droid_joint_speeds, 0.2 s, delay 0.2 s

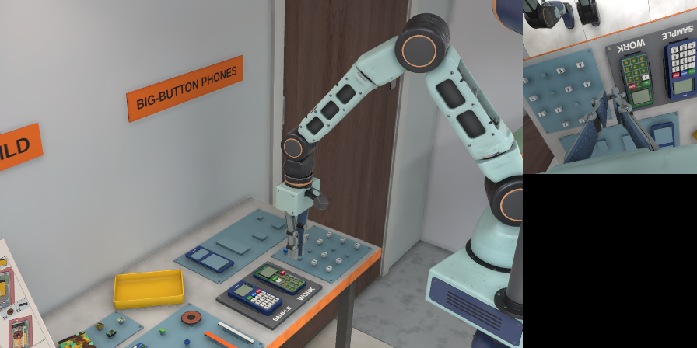R joints -38 31 -13 112 10 38 9, 431 213 62, 0 0 -100, -17 98 0, 12. Torso joints 353. Base. Camera -467 1121 898, 67 -59 -44, -66 -75 0

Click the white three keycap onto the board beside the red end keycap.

[-0.11, 0.07, 0.03, -0.01, 0.01, -0.06, 0.13, 1.00, 0.000, 0.000, 0.000, 0.00]
